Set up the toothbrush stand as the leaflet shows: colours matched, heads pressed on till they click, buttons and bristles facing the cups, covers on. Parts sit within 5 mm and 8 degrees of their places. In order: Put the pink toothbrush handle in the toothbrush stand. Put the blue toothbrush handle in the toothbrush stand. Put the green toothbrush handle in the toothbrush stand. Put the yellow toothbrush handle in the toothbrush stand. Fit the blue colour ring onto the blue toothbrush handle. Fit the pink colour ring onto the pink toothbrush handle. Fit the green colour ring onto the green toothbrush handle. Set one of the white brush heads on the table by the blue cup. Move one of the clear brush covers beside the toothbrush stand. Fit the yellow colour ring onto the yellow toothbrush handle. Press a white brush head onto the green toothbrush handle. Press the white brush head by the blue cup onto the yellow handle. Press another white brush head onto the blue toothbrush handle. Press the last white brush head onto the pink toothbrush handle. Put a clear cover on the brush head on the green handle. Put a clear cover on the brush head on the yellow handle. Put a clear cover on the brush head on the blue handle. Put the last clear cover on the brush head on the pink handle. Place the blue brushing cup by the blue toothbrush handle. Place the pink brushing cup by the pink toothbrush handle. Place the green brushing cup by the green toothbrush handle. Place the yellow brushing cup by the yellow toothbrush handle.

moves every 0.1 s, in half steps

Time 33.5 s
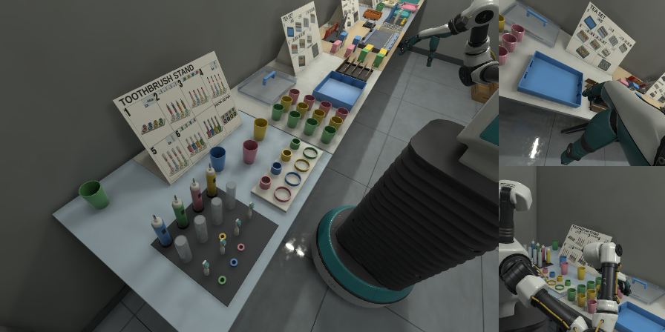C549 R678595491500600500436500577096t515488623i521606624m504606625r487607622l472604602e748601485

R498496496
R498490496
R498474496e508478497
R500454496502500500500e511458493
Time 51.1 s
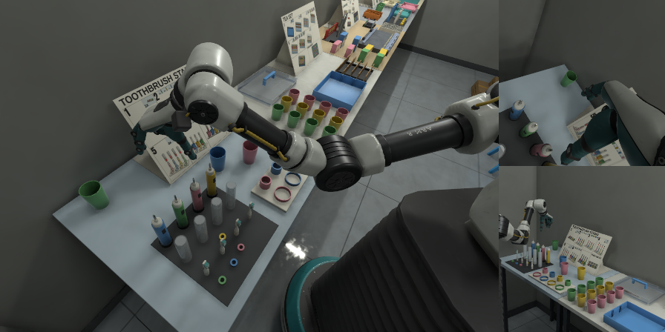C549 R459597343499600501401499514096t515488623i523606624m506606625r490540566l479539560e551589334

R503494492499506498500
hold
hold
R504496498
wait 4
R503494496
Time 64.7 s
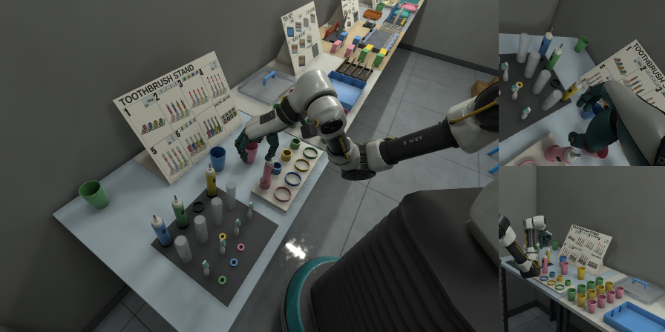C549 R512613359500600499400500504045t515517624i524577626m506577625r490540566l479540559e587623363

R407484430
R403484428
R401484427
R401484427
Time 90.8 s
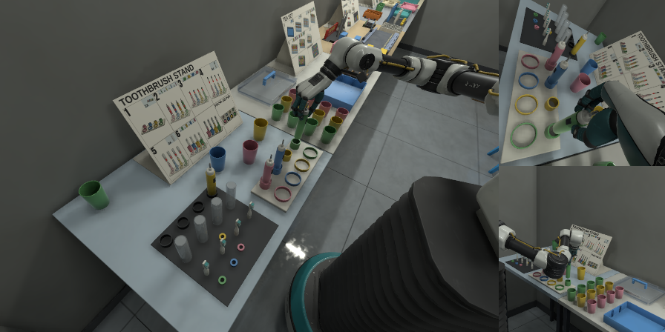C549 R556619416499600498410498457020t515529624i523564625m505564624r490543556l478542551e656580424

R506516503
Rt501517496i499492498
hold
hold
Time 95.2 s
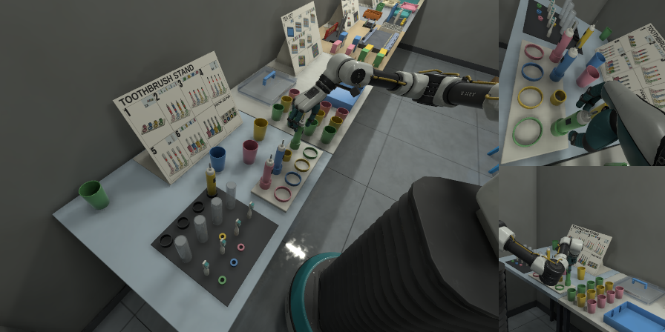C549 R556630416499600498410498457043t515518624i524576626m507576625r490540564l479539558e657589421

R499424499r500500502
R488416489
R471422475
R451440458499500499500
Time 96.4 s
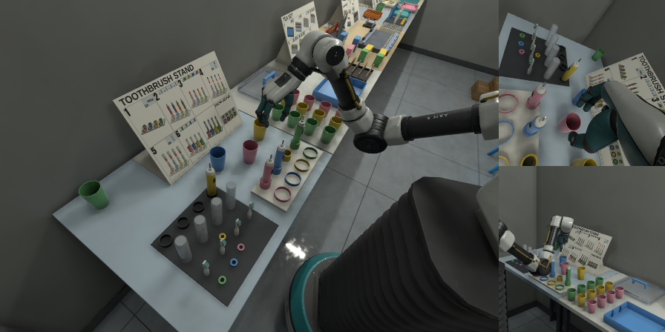C549 R524608392500600498410499456045t515517624i524577626m506577625r490540566l479539559e600611384

R407490424
R407492424503500500500
R405492423
R404492424503498500500
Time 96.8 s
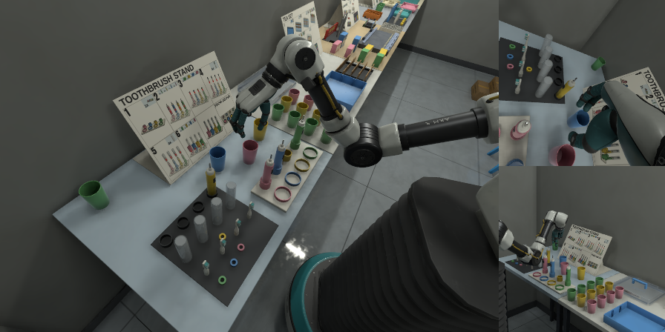C549 R506607378501600499411500455045t515517624i524577626m506577625r490540566l479539559e584604365

R404494424
R405498425
R411506428
R418516435
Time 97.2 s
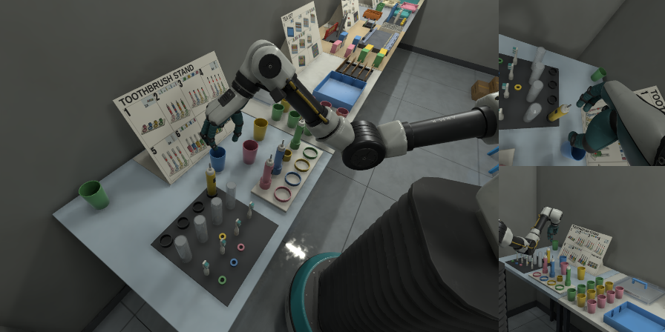C549 R488607364501600499411501454045t515517624i524577626m506577625r490540566l479539559e574593353

R440528453
R467536474
R489530492
hold
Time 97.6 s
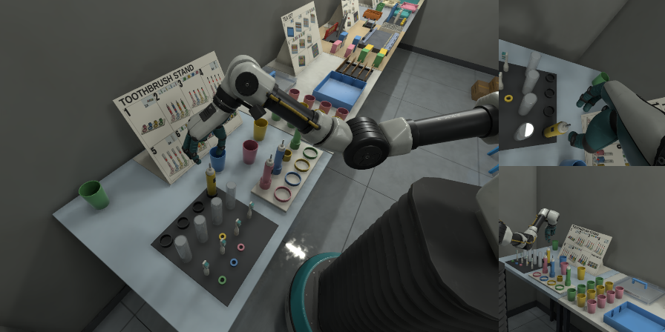C549 R480612357501600499411501454045t515517624i524577626m506577625r490540566l479539559e572588349

R501502501501500501500
hold
R501498499
R501502499
R503516500
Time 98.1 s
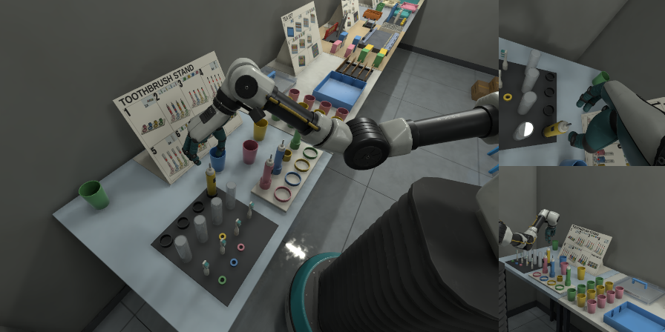C549 R479614358501600500411501454045t515517624i524577626m506577625r490540566l479539559e572588349

R503536500
R504554499
R503562497
R503564497
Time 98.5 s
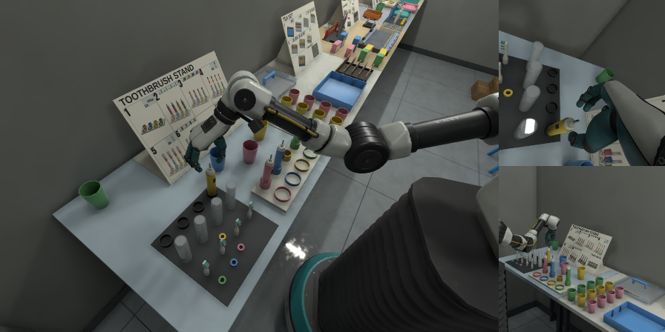C549 R480621358501600500411501454045t515517624i524577626m506577625r490540566l479539559e573592349

R501560499
R501548499
R503532497
R503516497
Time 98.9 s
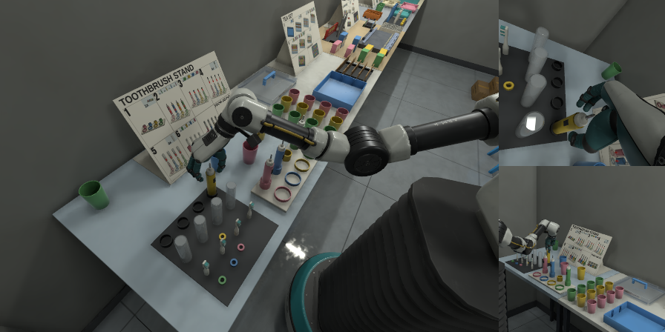C549 R480633358501600500411501454045t515517624i524577626m506577625r490540566l479539559e575595350

hold
R501496499501500501500
Rt500505500i500494500m500495500
hold
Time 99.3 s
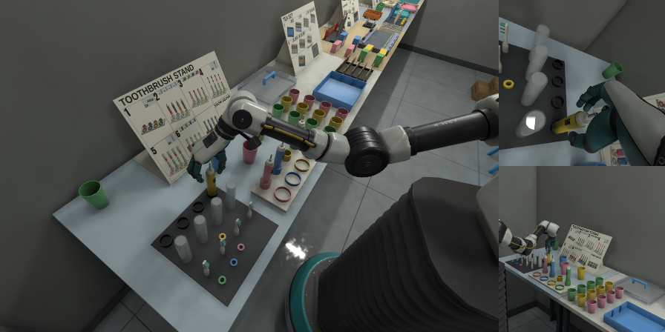C549 R480634358500600500411500454043t515518624i524575626m506575625r490540566l479539559e575595349

Rt500505500i500494500m500495500
Rt500504500i500494500m500495500
Rt500504500i500494500m500495500
Rt500504500i500494500m500495500
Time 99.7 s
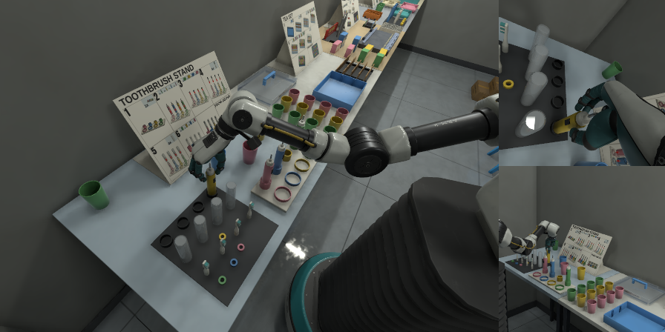C549 R480634358500600500411500454030t515523624i524568626m506569625r490540566l479539559e575595349

Rt500504500i500494500m500495500
Rt500504500i500494500m500495500
Rt500499500i500499499m500495500
Rm500495500
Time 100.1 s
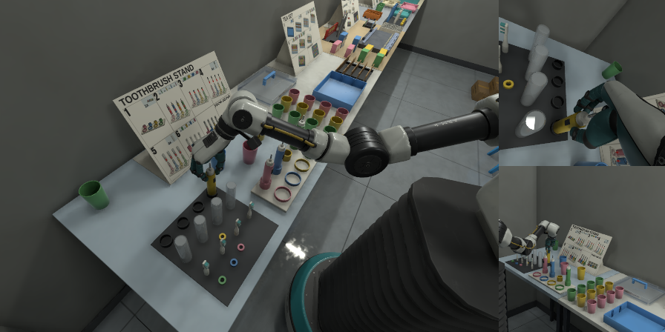C549 R480634358500600500411500454023t515525625i524563626m506563625r490540566l479539559e575595349

Rt500506499i499495499m500499499
Rt501514497i499492498m500498498r500500498l500501499
Rt501517496i499491498m500497498r500500497l501500497
Rm500495498r500500497l501500497
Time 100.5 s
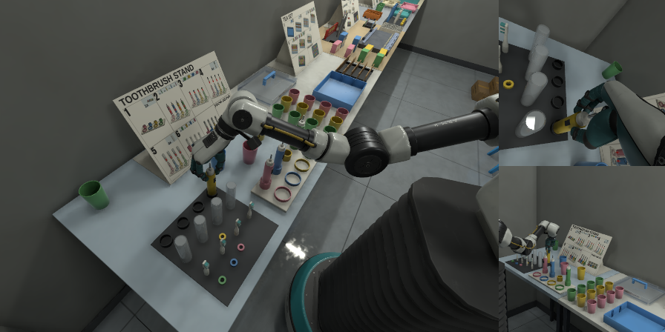C549 R480634358500600500411500454021t514526624i525562626m506562625r490540564l479539558e575595349

Rr500500497l501501497
R503496497t503514497i498491498r500500497l501500497
R504496499i498491497r500500497l500500498
Rt503515496m499494498r500500497l500500498
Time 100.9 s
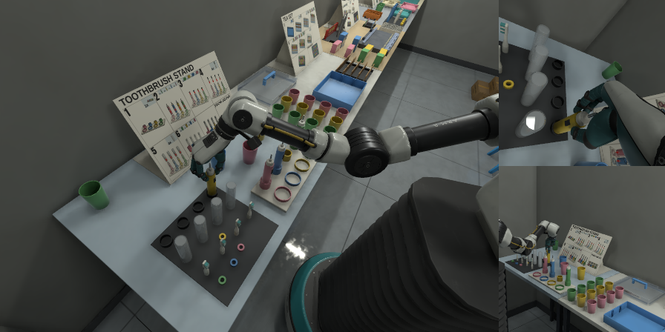C549 R480634358500600500411500454021t514526624i525561626m507562625r490540561l479539554e575595349

Ri498490497r500501497l500501498
R503496497t503516496
Rr500501498l500501498
Rt503517496
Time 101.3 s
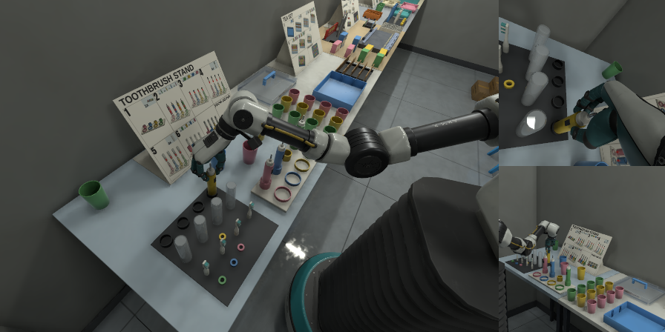C549 R480634358500600500411500454020t515526624i525561626m506562625r490541557l479541552e575596349

R503484497i497489497r499501498l500501499
R503466497t503517495i497489496
R501438499r499501499
R504418501t502518495i498488496r500502499l500501500
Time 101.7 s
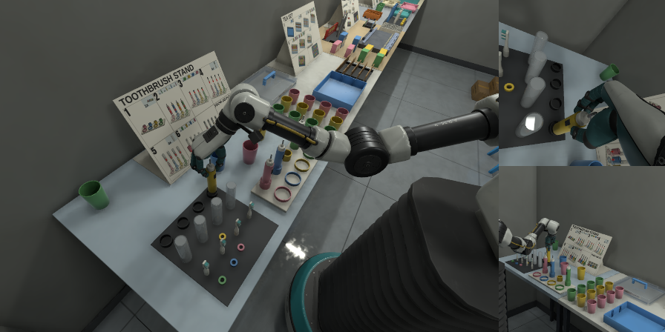C549 R480629358500600500411500454020t515527624i524562626m506562625r490542556l478541551e575595349

R513406512500502500500m500494497
R523408525
R540420547
R555434564500502500500
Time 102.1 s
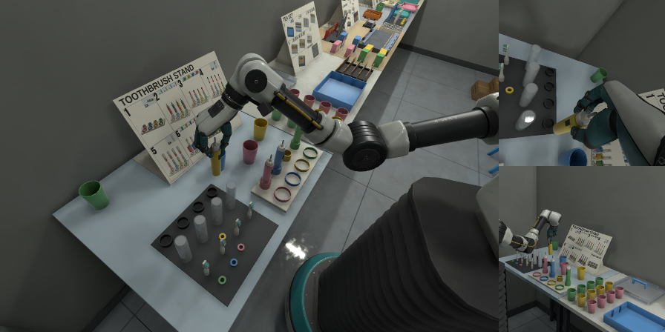C549 R485611364500600500411500455020t514527624i524562626m506562625r490543556l478542551e574592352

R571460582
R578478586
R588492587499502499500
R593496582
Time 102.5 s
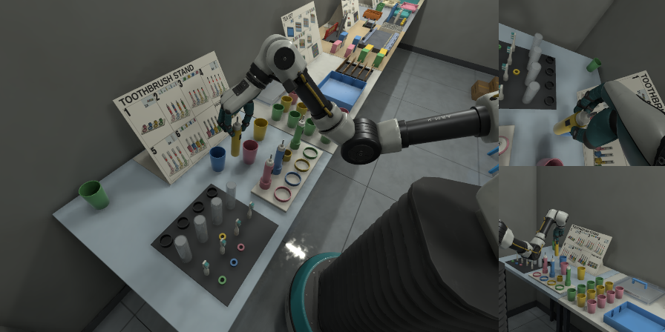C549 R500608381500600500410500456020t514527624i524562626m506562625r490543556l478542551e580599363

R599498573
R604498565500502497500
R611500555
R617500546499502499500
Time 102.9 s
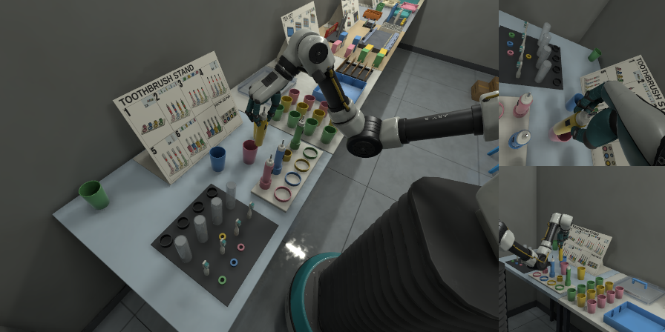C549 R516608392500600500409500457020t514527624i524562626m506562625r490543556l478542551e593608379

R619504537500502500500
R619512532
R605530524499502499500t503518495i498487495m500494498
R585546518
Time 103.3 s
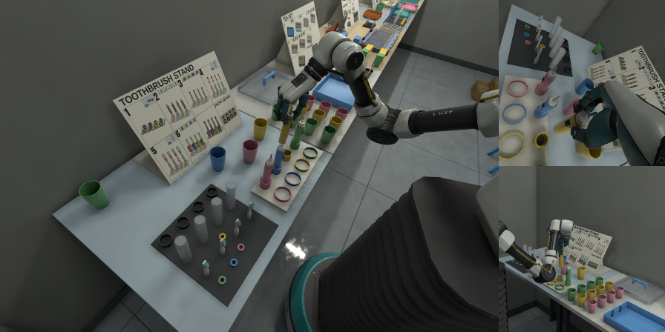C549 R540611399499600501409500459020t514527624i524561626m506562625r490543556l478542551e619612398

R554556510
R528556502
R510540498
hold
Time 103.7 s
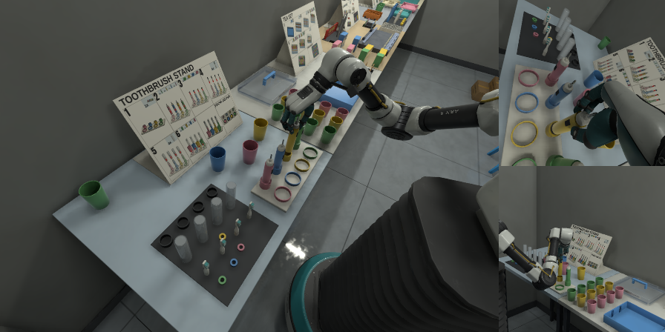C549 R545621400500600500409500459020t514527624i524561626m506562625r490543556l478542551e634612403

hold
hold
hold
R500498497500502500500
R500500497499506499500
